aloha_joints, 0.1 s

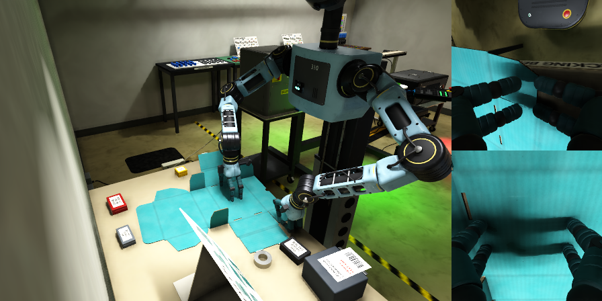R joints 55 22 -91 88 57 -75 -20, 401 -45 16, 0 0 -100, -2 100 0, 96, tips 19 -56 131, 19 56 131, -19 56 131, -19 -56 131. L joints 30 69 -81 115 70 -37 -48, 288 180 4, 0 -46 -89, -2 89 -46, 12, tips 19 15 111, 19 -13 109, -19 -13 109, -19 15 111. Torso joints 843. Base. Camera 773 840 689, -33 -83 -46, -93 37 -1
[0.521, 1.197, -1.419, 2.009, 1.220, -0.647, -0.831, 0.11, 0.019, 0.015, 0.111, 0.019, -0.013, 0.109, -0.019, -0.013, 0.109, -0.019, 0.015, 0.111, 0.954, 0.387, -1.597, 1.543, 0.992, -1.313, -0.349, 0.86, 0.019, -0.056, 0.131, 0.019, 0.056, 0.131, -0.019, 0.056, 0.131, -0.019, -0.056, 0.131, 0.843, 0.000, 0.000, 0.000]

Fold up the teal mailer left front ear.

[0.540, 1.223, -1.402, 2.065, 1.221, -0.682, -0.799, 0.11, 0.019, 0.015, 0.111, 0.019, -0.013, 0.109, -0.019, -0.013, 0.109, -0.019, 0.014, 0.110, 0.944, 0.381, -1.602, 1.519, 0.992, -1.296, -0.362, 0.85, 0.019, -0.056, 0.132, 0.019, 0.056, 0.131, -0.019, 0.058, 0.131, -0.019, -0.055, 0.131, 0.843, 0.000, 0.000, 0.000]
